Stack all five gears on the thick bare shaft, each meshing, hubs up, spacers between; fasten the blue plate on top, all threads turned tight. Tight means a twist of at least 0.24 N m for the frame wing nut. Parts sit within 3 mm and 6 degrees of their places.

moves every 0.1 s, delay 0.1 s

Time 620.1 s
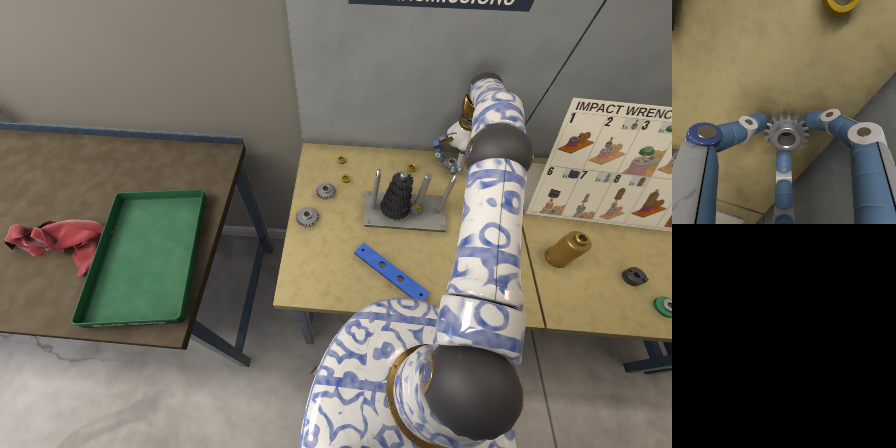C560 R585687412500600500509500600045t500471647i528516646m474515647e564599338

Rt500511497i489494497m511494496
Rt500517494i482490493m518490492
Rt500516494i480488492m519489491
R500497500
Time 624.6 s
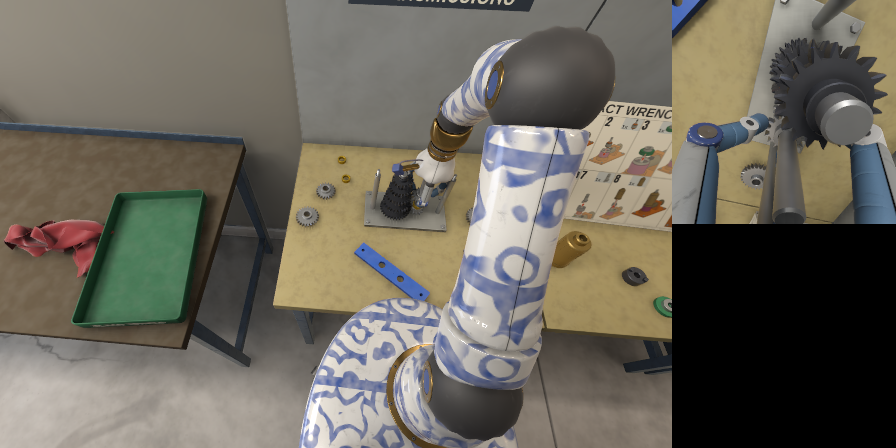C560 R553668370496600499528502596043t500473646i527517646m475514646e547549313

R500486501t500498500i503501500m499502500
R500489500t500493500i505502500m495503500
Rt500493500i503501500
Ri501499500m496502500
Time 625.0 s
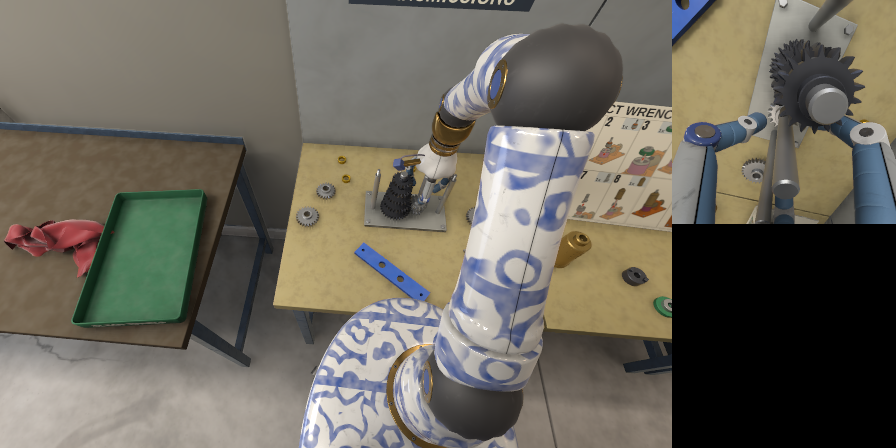C560 R553664370496600499528502596050t500469646i531519646m473516646e547547311

Rt500497500
R500497500t500503500i498498500m502499500
R500487500t500504500i496498500m504498500
R500474500t500504500i496498500
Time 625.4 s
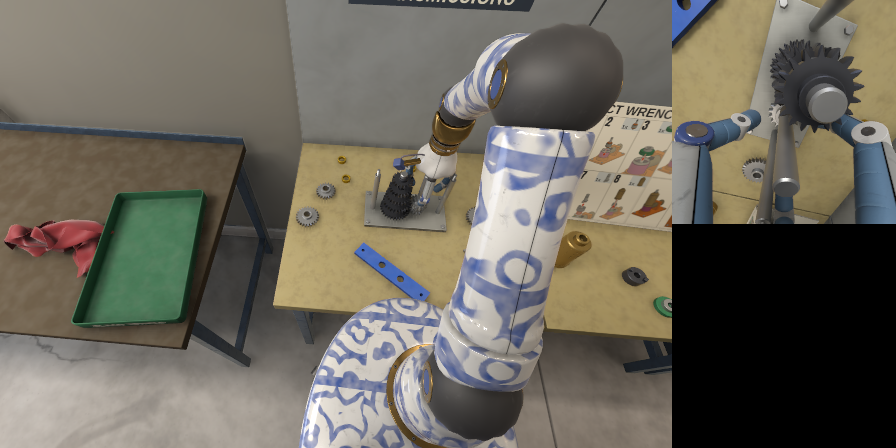C560 R553663370496600499528502596052t500467646i530518646m471517646e546547310

R500459500502500500500t500504500i496498500m503498500
R497451501504500499500i496498500m503498500
R485456508511500499500i498499500
R471469516518500499500t500506498i492495497m508495497
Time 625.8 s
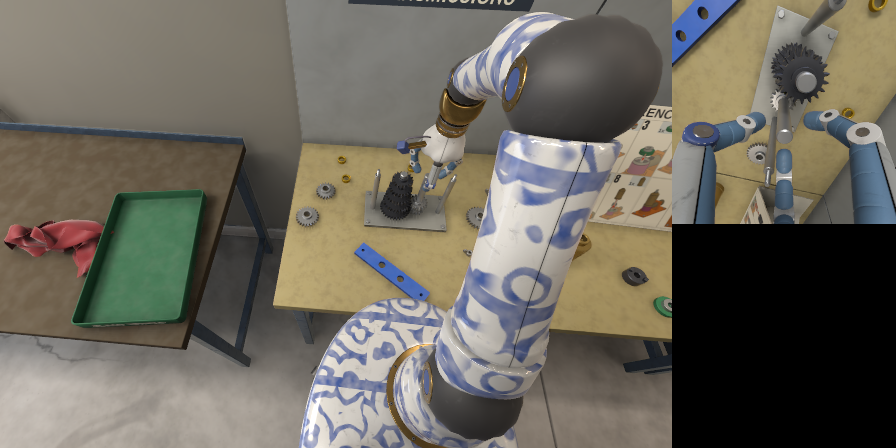C560 R552646371497600504528497596042t500471646i526515646m475515646e544539298

R460485522521501501500t500501500i499499500m501499500
R454496526522501503500t500506499i492495498m507496498
R452502529520500504500t500498502i502501502m497502502
R452504528516500505500t500498501
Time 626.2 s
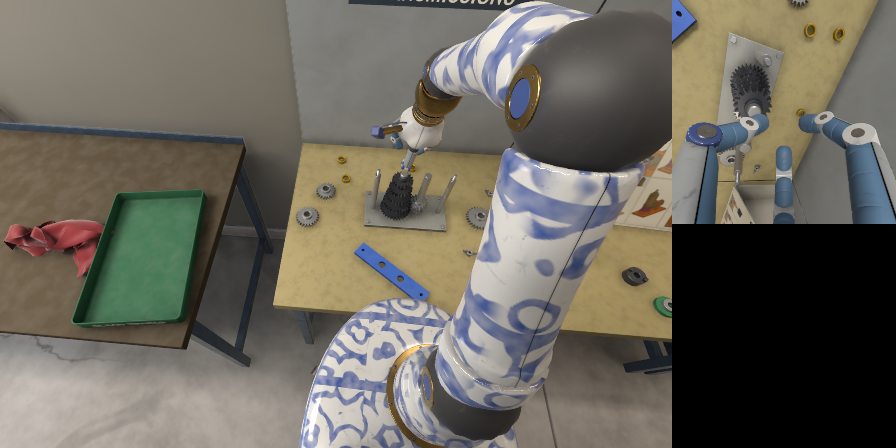C560 R535640382495594534529469590032t500475646i521512645m480512645e539536293

R453510528511500505500
R455517528506500505500
R460528525500500503500
R468539520495500501500
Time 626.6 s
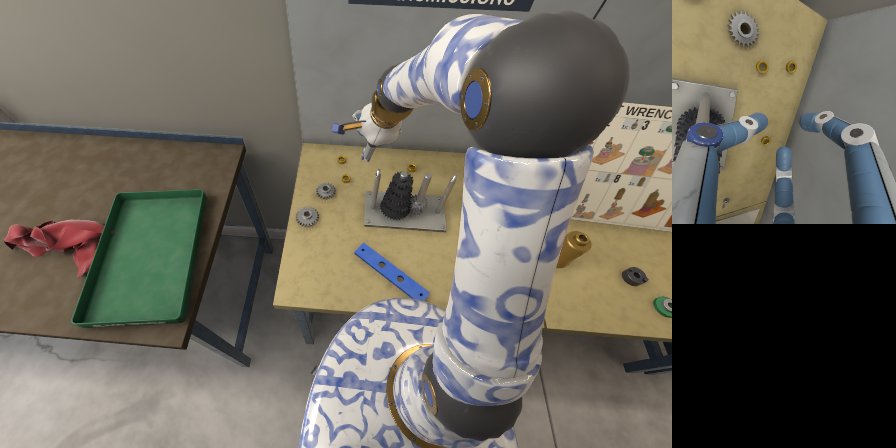C560 R515645394489588545532460586039t500472647i523514647m476514647e532542303

R478549514490500499500
R488553509486501497500
R495552506482501496500
R498548503479500495500
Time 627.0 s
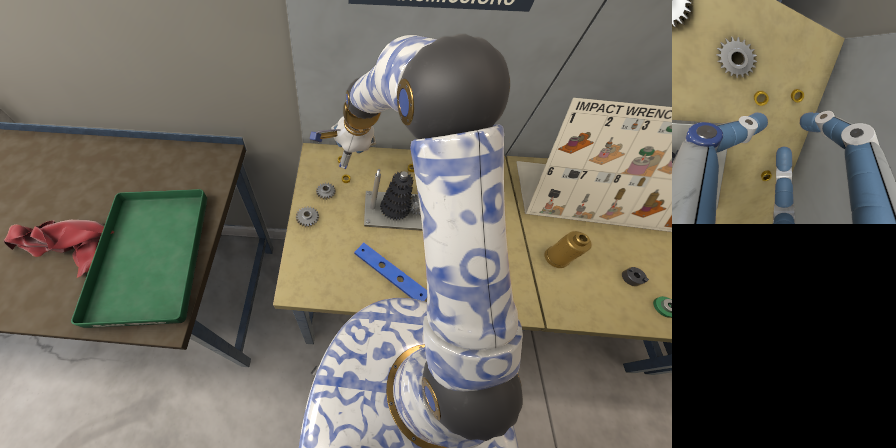C560 R506666398492595530532474591039t500472647i524514647m476514647e524558319

R500538502479500495500
R500525502481500495500
R501512501489500497500
hold
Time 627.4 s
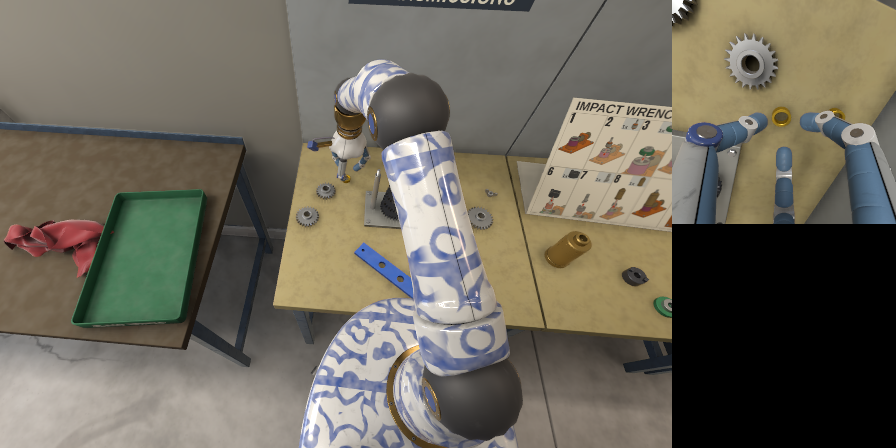C560 R506680399499600501531499595039t500472647i524514647m476514647e521575330

hold
hold
R499508500t500503500i497498500m503498500
R498516500t500505500i495497500m504497500
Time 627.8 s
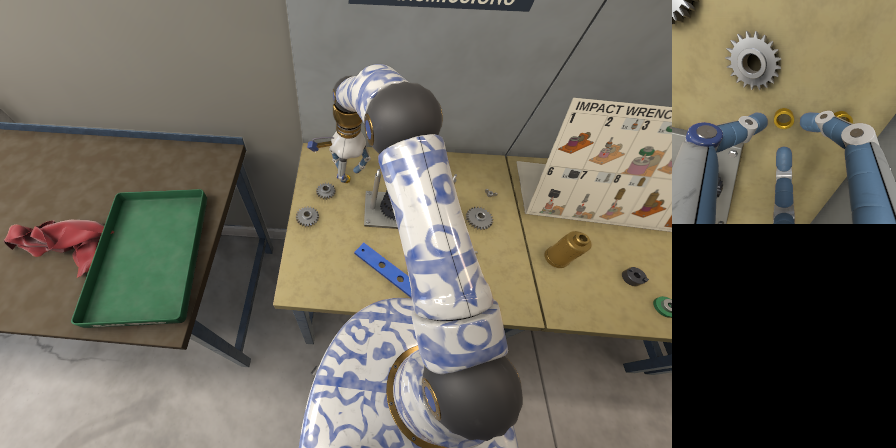C560 R506681399499600500531500595039t500472647i524514647m476514647e521576331

R498517500500500499500t500505500m505497500
R499512500t500505500i495497500m505497500
R499506500t500505500i495497500m505497500
R500502500t500505500i495497500m505497500
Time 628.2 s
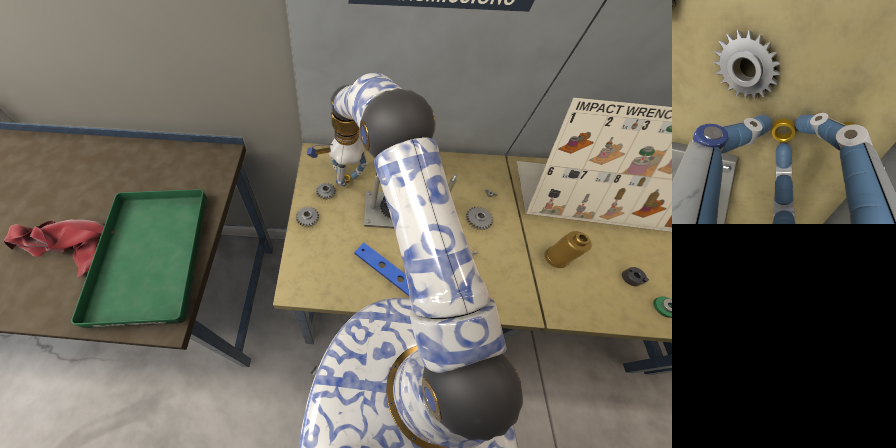C560 R506687399500600500531500595027t500478647i518510647m481511647e520579332

Rt500505500i495497500m505497500
Rt500502499i498499499m502499499
Rt500505498i494497497m506496497
R500499499t500508496i489494494m510494494
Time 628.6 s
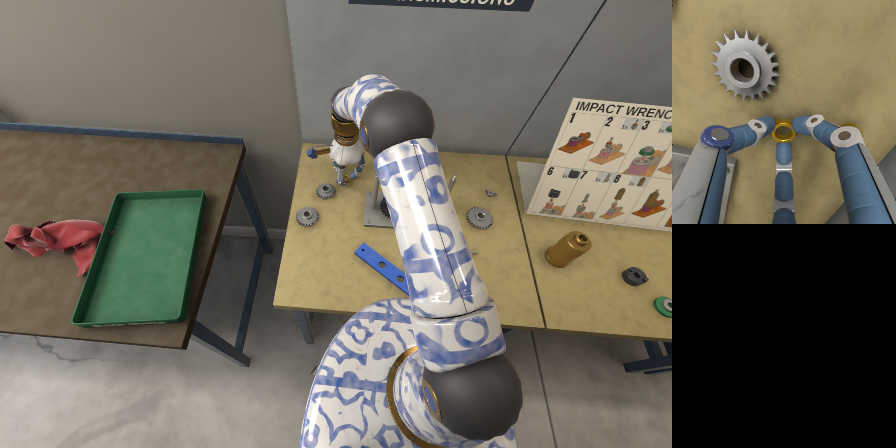C560 R506687399500600500531500595022t500481647i516509647m484510648e520579332

R501490499t500509496i488493494m512493494
R502478499m511493494
R505464497i489494494
R508454495
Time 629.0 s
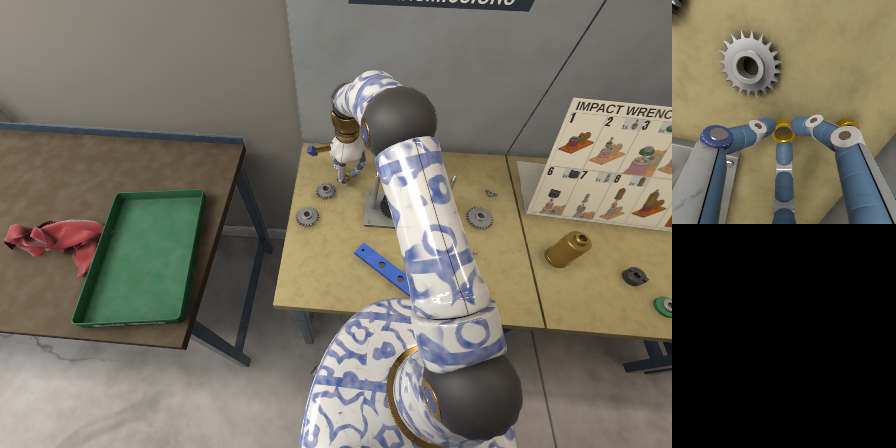C560 R506681398500600500531500595020t500482647i515508647m485509647e521573329

R511449493
R514448491
R518450489499501500500
R522452487
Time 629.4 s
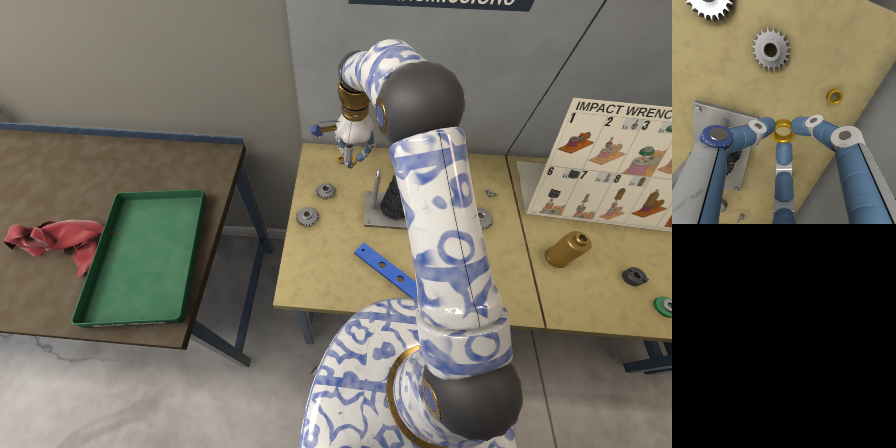C560 R512659395500600501531499595020t500482647i515508646m485509646e526560321

R528457484
R534464479
R540475475
R544485473
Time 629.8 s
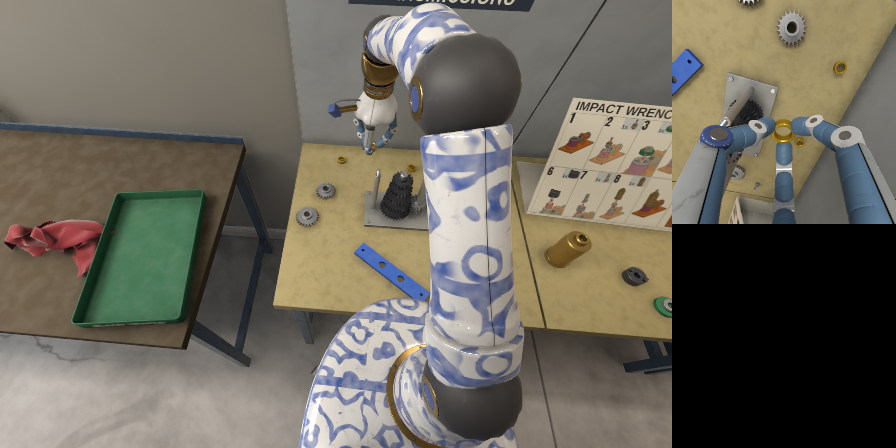C560 R524642387500600501531499595020t500482647i515508646m485509646e533548310

R547493472
R547498472
R542502474499500500500
R535506478
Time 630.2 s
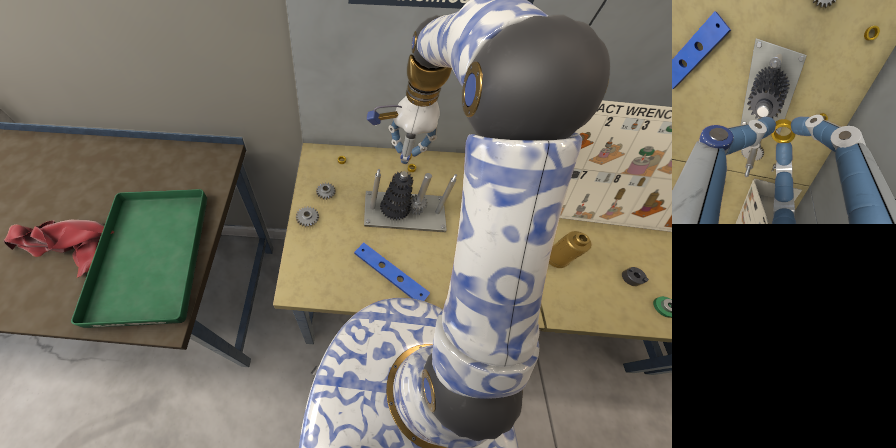C560 R544640376500600501531499595020t500482647i515508646m485509646e540541302

R523510486
R511511494
R503508498
hold
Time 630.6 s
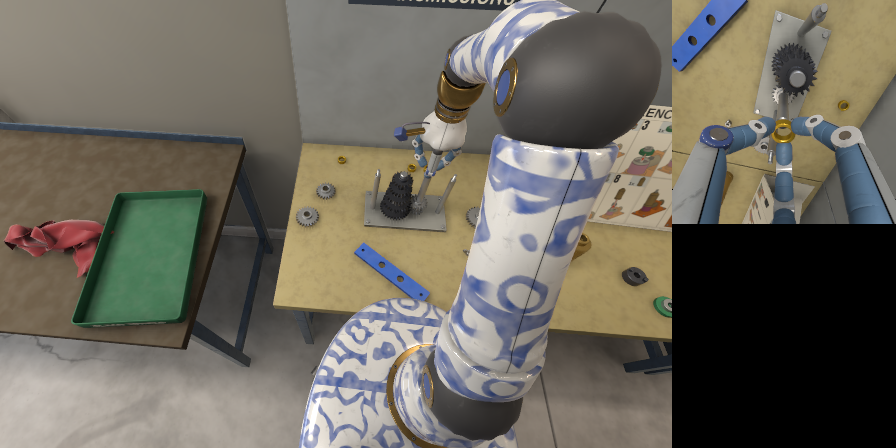C560 R552644371500600500531500595020t500482647i515508646m485509646e542540301

Rt500509496i489495495m510492495
hold
R500500500
R501503501499500500500
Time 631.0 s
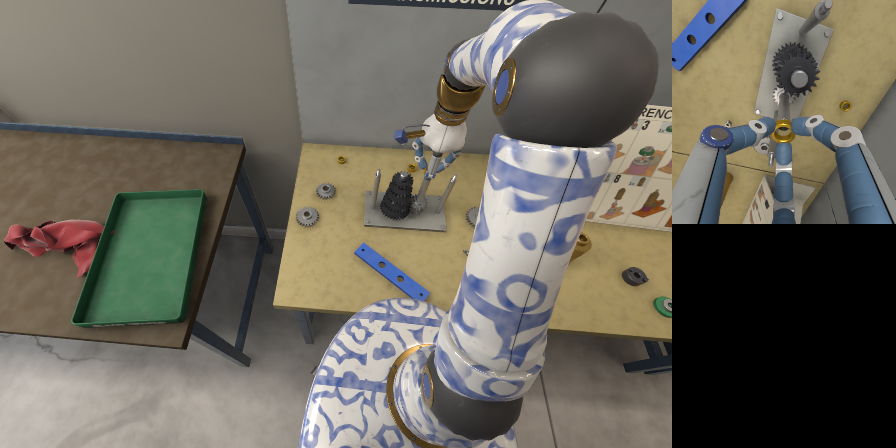C560 R552644371500600500531500595020t500482647i515509646m484509647e542540301

R502507501
R501510501
R500512500
R500516500
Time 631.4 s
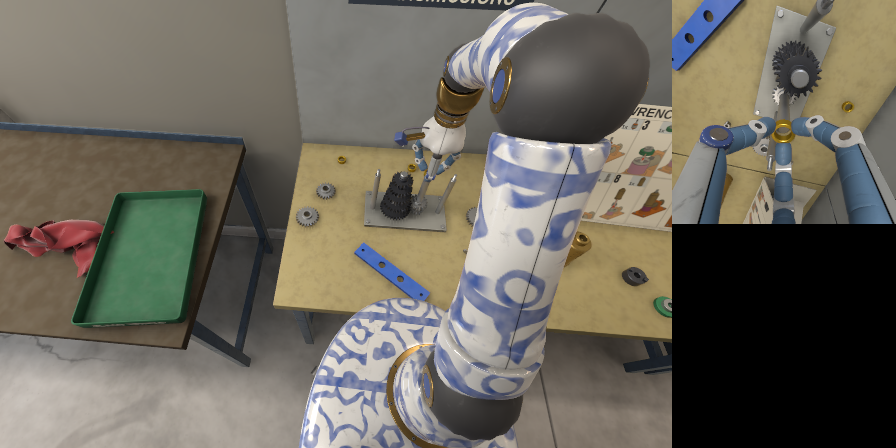C560 R553648371500600499531501595020t500482647i515509646m484509647e543542304

R500521500
R500530500
R500537500
R500536500
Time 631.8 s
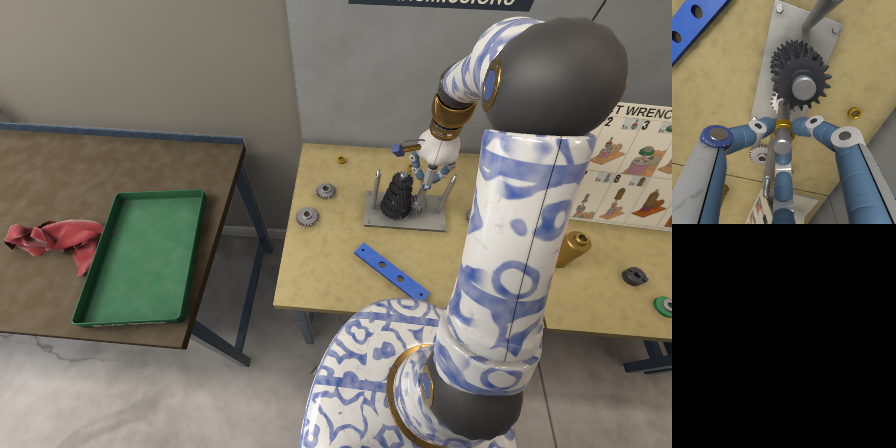C560 R553659371500600499531501595020t500482647i515509646m484508647e543546310

R500531500
R500522500i490494495m511494494
R500513500
R500505500
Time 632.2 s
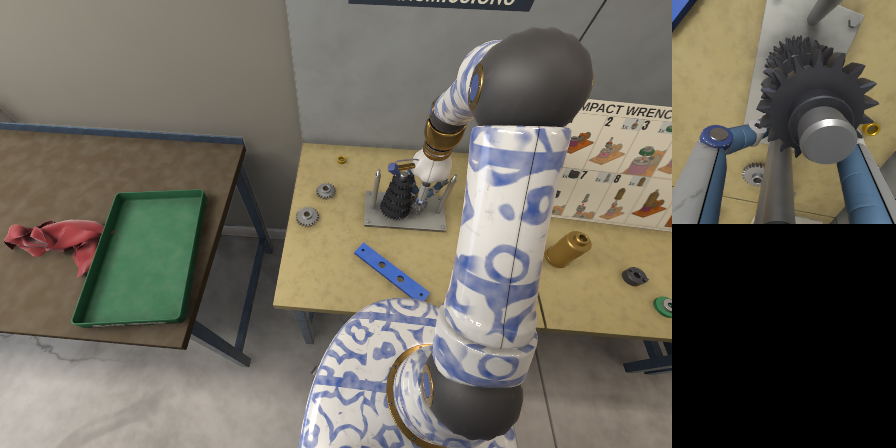C560 R553671371500600499531501595020t500482647i515509646m484509647e543551315

hold
hold
R500501500t500504498i495497498m506497498
R500502500t500499500i500499500m501500500
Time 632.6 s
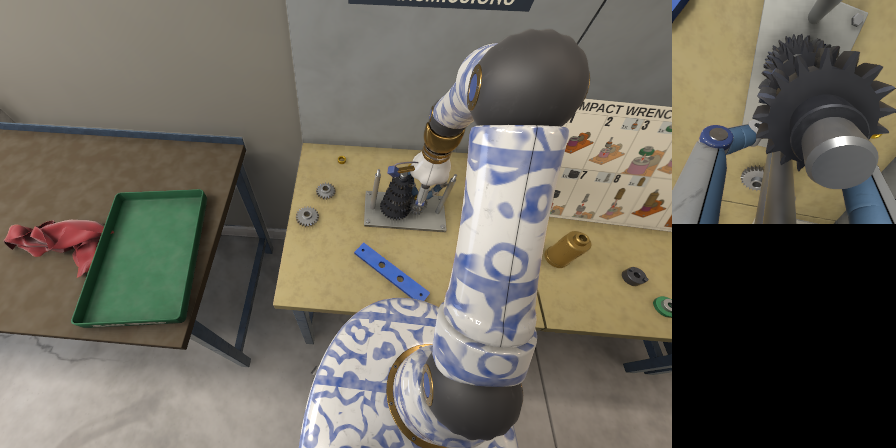C560 R553671371500600499532501595020t500481647i514509646m484509646e544551315

Ri501500500m499500500
R499499501t500499500i502501500m499501500
R499489501t500498500i503501500m498501500
R500475501t500497500i503502500m498502500
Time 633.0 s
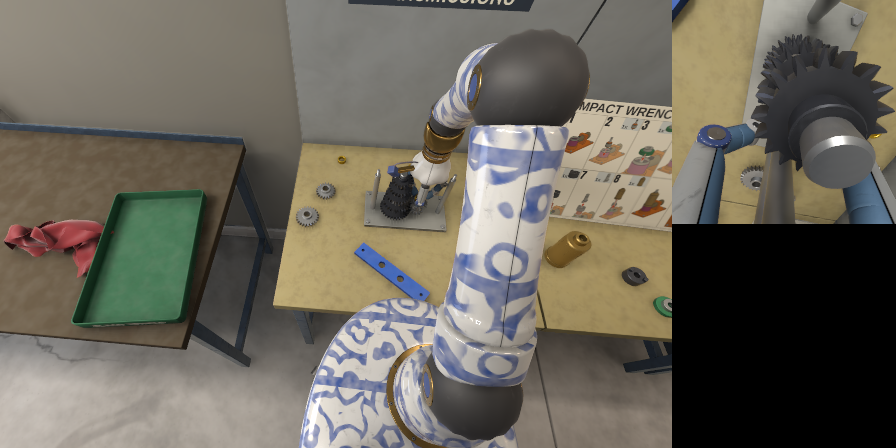C560 R553670371500600499531501595024t500479647i516510647m482510647e543550314

R501459500t500492500i508504500m493505500
R499450500t500487500i512507500m489507500
R492448502t500484500i516509500m486509500
R483454506t500485500i516509500m486508500
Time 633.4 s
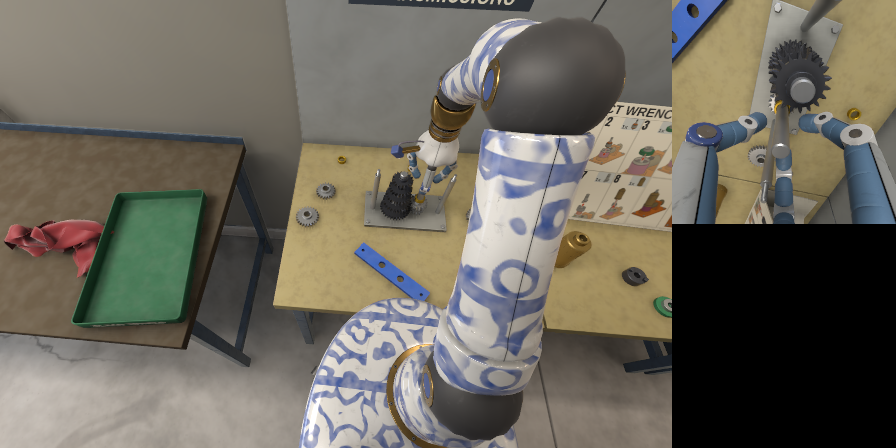C560 R551650372500600500531500595048t500466647i527516647m473516647e542543304

R467472510i511506500
R453490514500500500500
R447504515504500501500
R448511515511500502500
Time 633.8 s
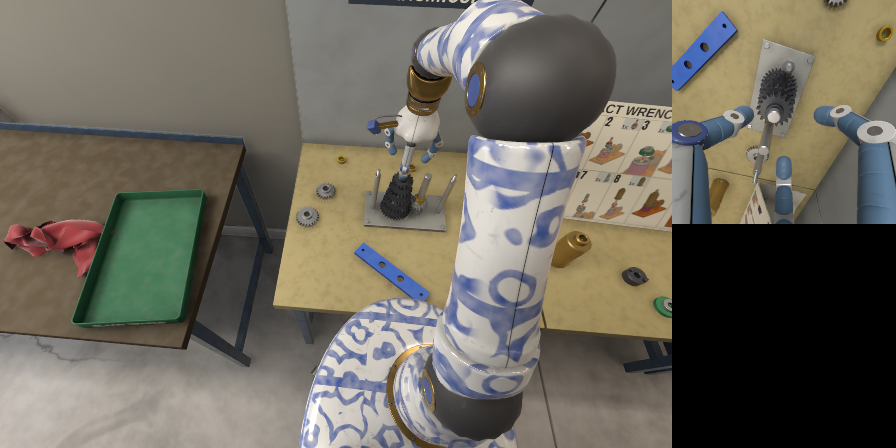C560 R534643377500600502531499595070t500457647i537522647m463521647e536542304

R450519512518501504500
R452526511523501506500
R456531510521502507500
R460535510516502507500
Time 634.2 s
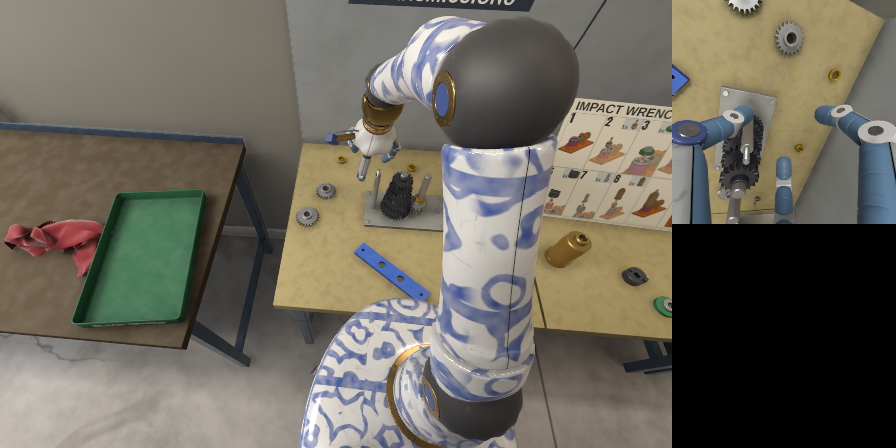C560 R513653383493596528534475591070t500457647i537522647m463521647e529542303

R462539511507502506500
R463541511499502503500
R467540511490502499500
R472537510483502496500
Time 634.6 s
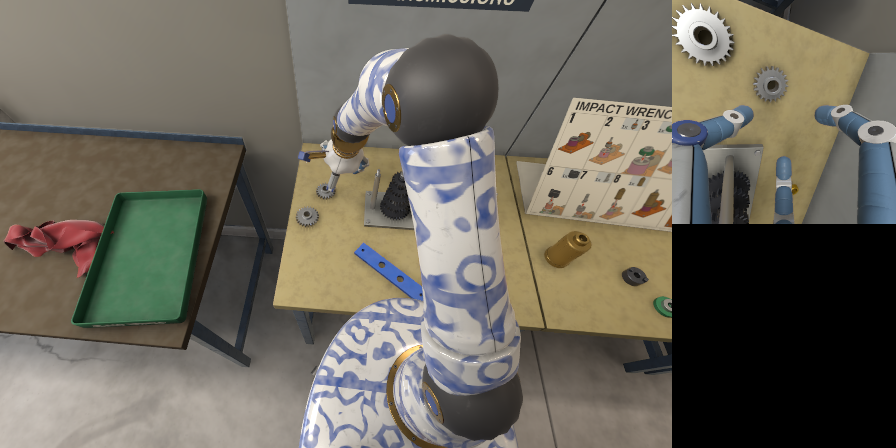C560 R498670387491596528538478590070t500457647i537522647m463521647e520553313

R481531508479502494500
R490522505479501493500
R496511502487501496500
R500503501495500499500
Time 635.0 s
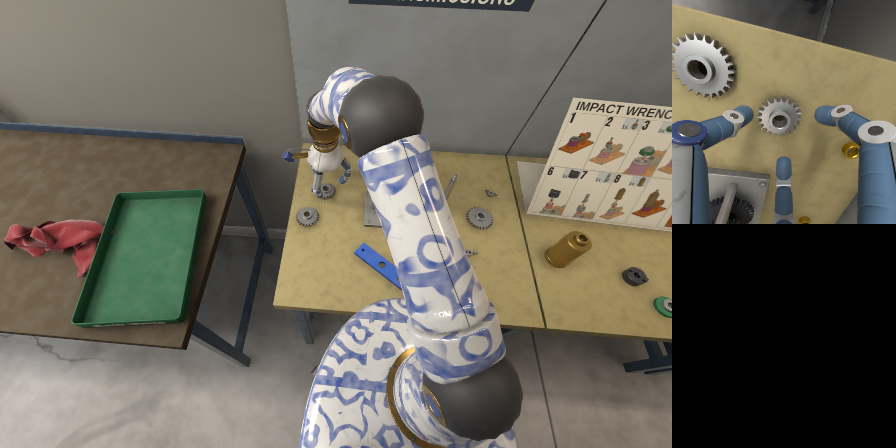C560 R492680388499600501539499592070t500457647i537522647m463521647e513570324

R501500500499500500500
hold
hold
R500508499501502500500
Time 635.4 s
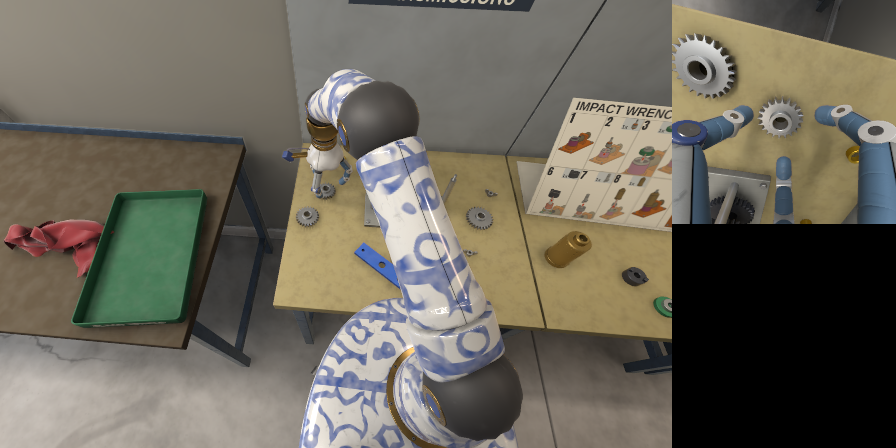C560 R492680389499600500539500592070t500457647i537522647m463521647e513571325

R499516499501504500500
R499517499
R500512499500501500500
R500506500
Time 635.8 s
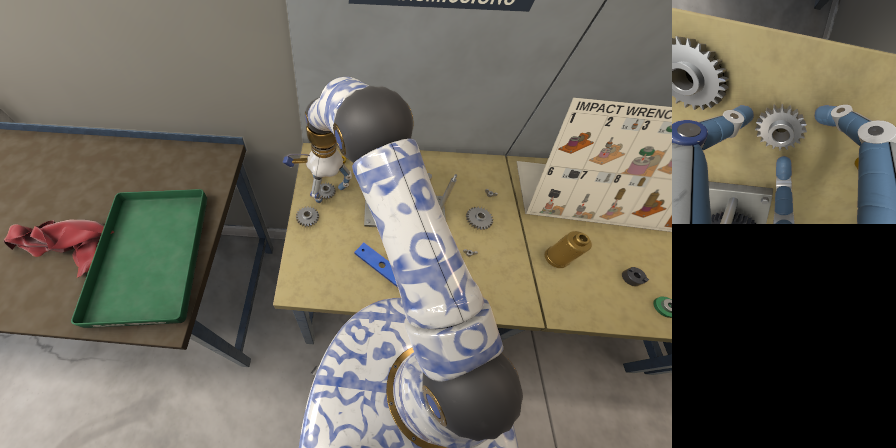C560 R492687388499600500542500591070t500457647i537522647m463521647e511574326

hold
Rm500501500
hold
Rt500503500i498498500m503499500
Rt500506500i496497500m505498500
hold
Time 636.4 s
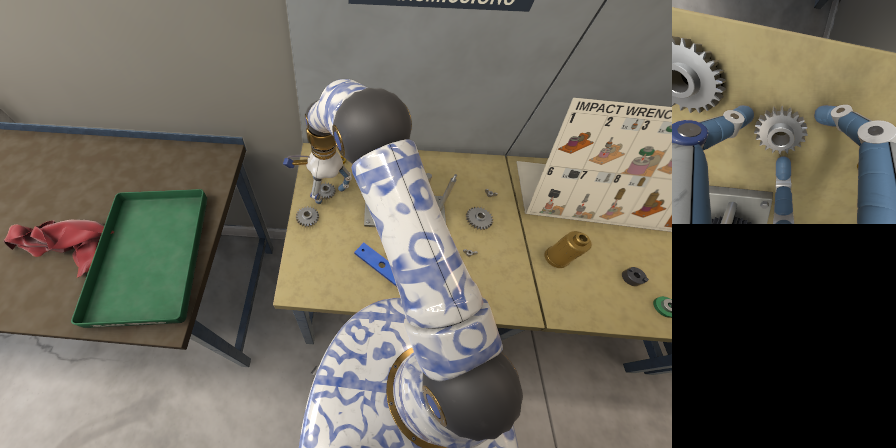C560 R492687388499600501543500590067t500459647i536521647m464520647e511574326

Rt500506500i496498500m505498500
Rt500506500i495498500m505497500
Rt500506500i495498500m505497500
Rt500500499i496497500m505497500
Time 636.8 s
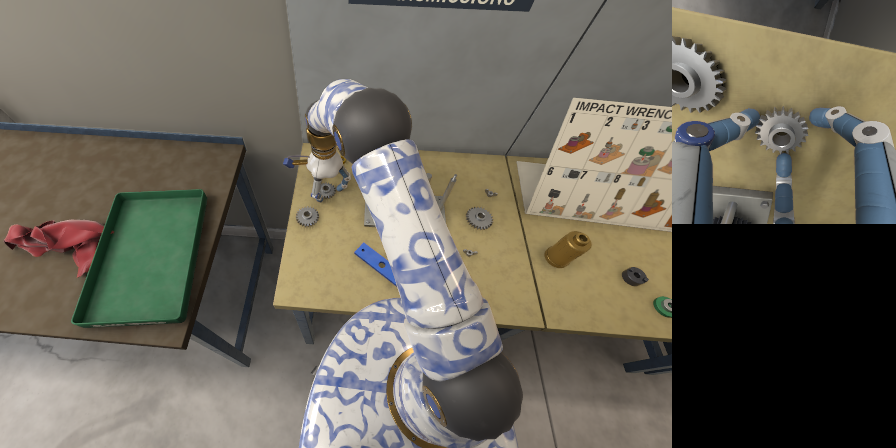C560 R492687388499600500543500591055t500465647i531518647m469518647e511574326

Ri496497500m505497500
Ri496497500m501500500
Rt500501500i499500500m502499500
Rt500509498i491495496m510494496
Rt500516495i482490492m519489492
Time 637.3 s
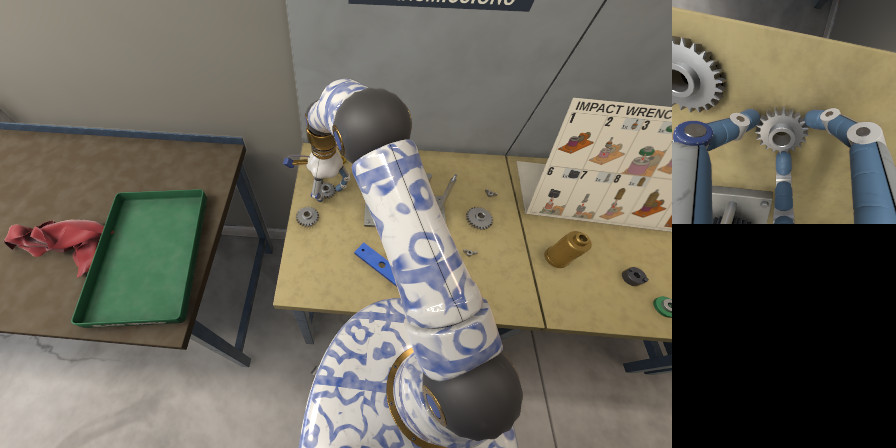C560 R492687388499600501543500590051t500465646i528516647m471516647e511574326

R500499500t500520494i476487489m525486489
R500494500t500519494i478487490
R500486500m522487490
R501473500i481486491
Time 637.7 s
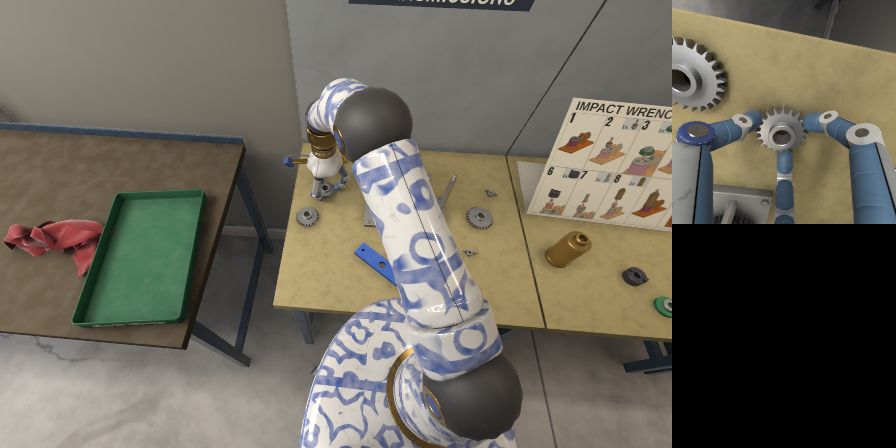C560 R492685388499600501543500590046t500467646i525516645m474516646e512573326

R503460499
R508452498
R512447496
R518447495t500519493m519486491
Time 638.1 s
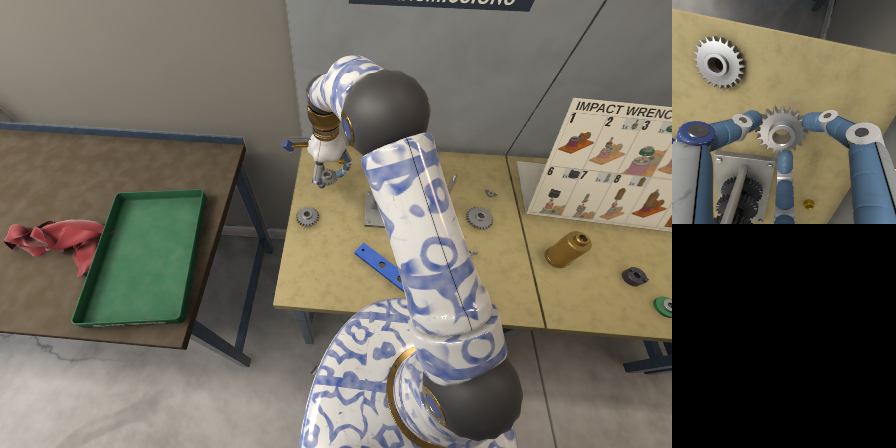C560 R495666387499600501542499591046t500466646i525515646m475516646e515562319

R523448493499499500500
R530453491
R537458489e517475479
R544468487500499500500
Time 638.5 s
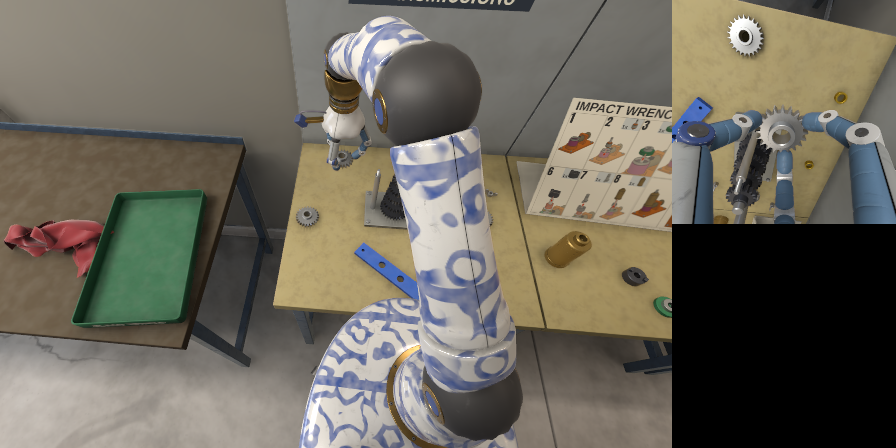C560 R507646384499600501541500591046t500466646i525515646m474516646e523550310

R549478486
R553487485
R553493485499499499500
R553496485i482486491m518485491
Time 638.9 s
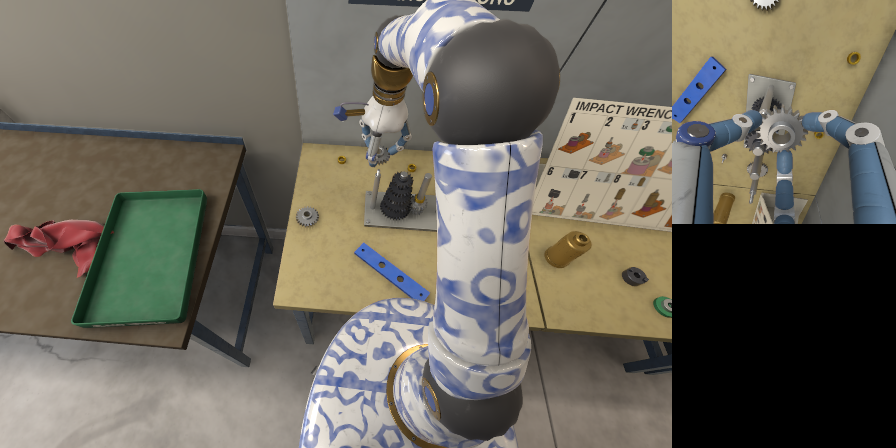C560 R529640378499600501540499592046t500466646i525515646m474516646e532542303

R553499485
R549502485
R541506488499499500500
R526509493
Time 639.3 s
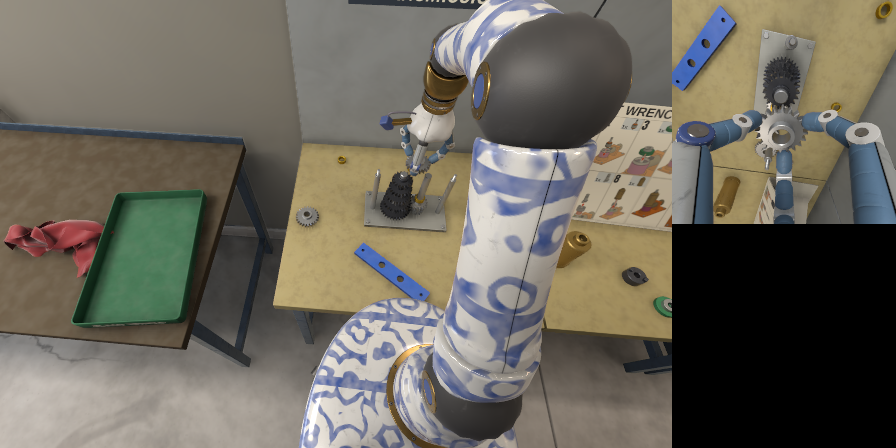C560 R550641372499600501539500592046t500466646i525515646m474515646e539540300

R512511496
R503507498
R501502500
hold
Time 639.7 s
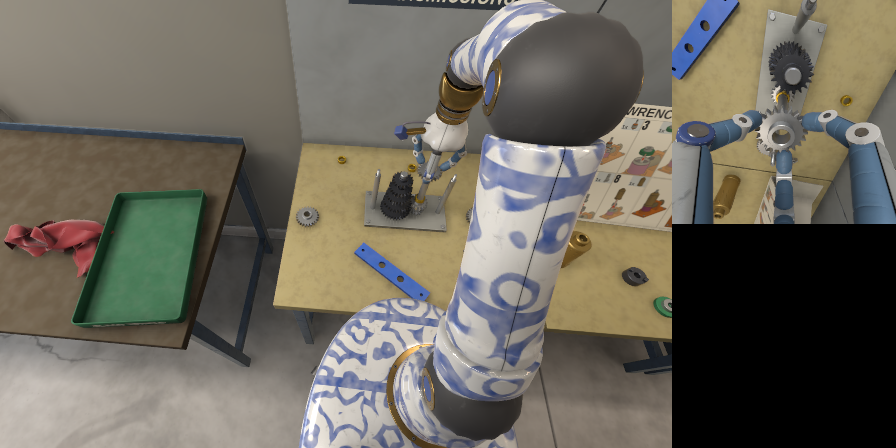C560 R553644371499600500539500592046t500466646i525515646m474515646e541541301

R500499500i483485491m518485491
hold
R500502500500498503500
R501506500500496505500
R501509500500497504500
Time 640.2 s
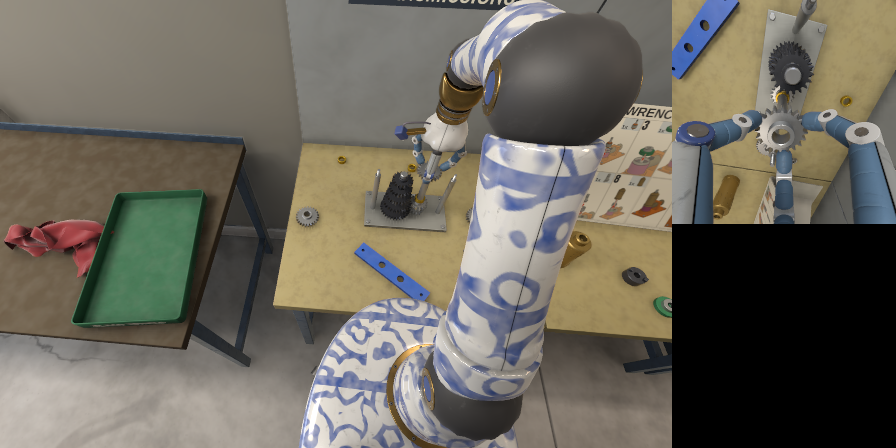C560 R553645371497600500537501593046t500466646i526514646m474515646e542541302

R501512499
R500515500m517484491
R499519500
R499526499
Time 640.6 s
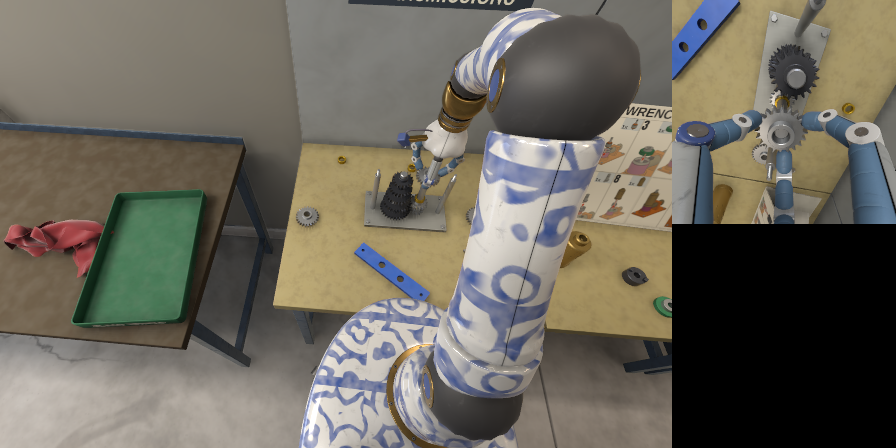C560 R553651371494600500535502594046t500466646i526514646m474515646e543543306

R499531499
R499532499
R499528499
R499519499
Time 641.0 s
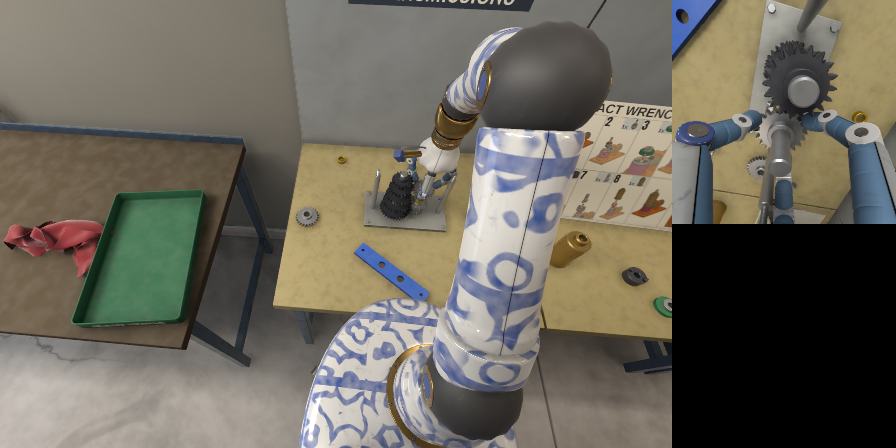C560 R553664371494600500535502594046t500466646i525514646m474515646e543548312

R499511499
R499504499500499500500
Ri484485492m517485492
hold
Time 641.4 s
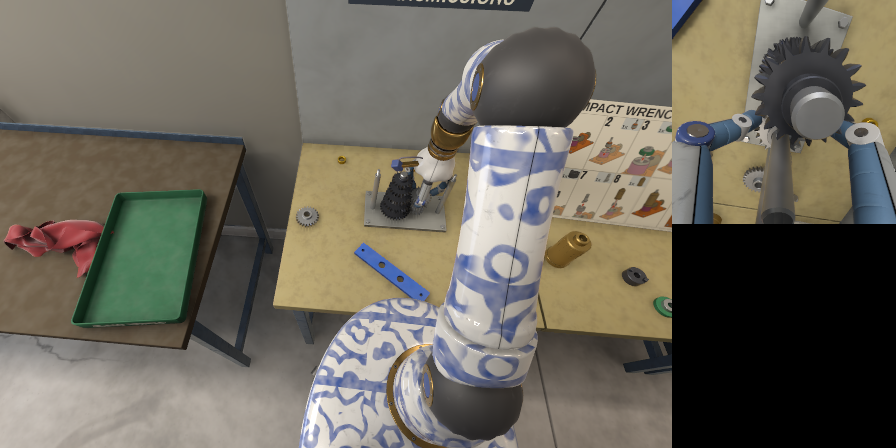C560 R553668371494600500535502594046t500466646i525515645m474514646e544550313

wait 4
Rt500520492i485484492
hold
hold
Rt500519493i485486492m516487492
R499501499t500509497i493492497m508493497
Rt500499500i500500501m500500501
R500501500i501500500m499500500
R500500501t500499500i502500500m499501500
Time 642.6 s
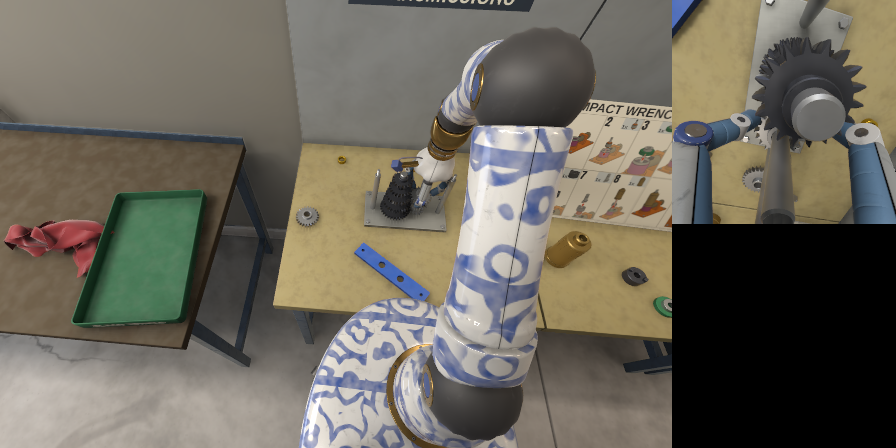C560 R553669372495600500535502594050t500464646i526516646m472515647e544550314

R500493500t500499500i502500500m499501500
R500487500t500498500i503501500m498502500
R500489500t500496500i507504500m494504500
Rt500498500m495503500
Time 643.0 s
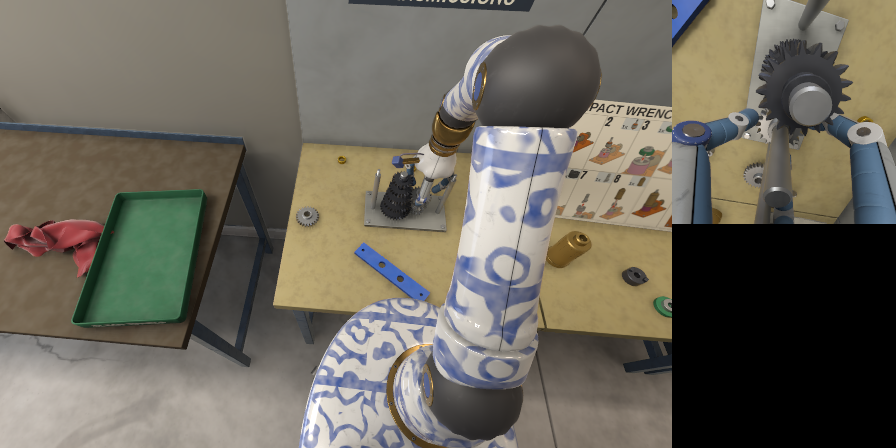C560 R553665372494600500535502594055t500461646i529517646m470517647e544548312

hold
Rm499501500
R500498500t500502500i498499500m503499500
R500488500t500508500i493496500m508496500
